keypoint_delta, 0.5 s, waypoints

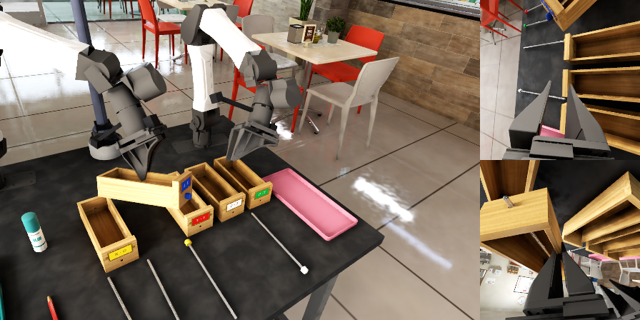R -184 457 581, 47 79 -40, 28 30 91, 6. L 17 423 635, -21 72 -66, -39 56 74, 28. Camera 1402, 5 56 83, 100 -9 0

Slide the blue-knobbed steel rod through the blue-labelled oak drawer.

R520497514472514503480506489 L500500499500501500500501500
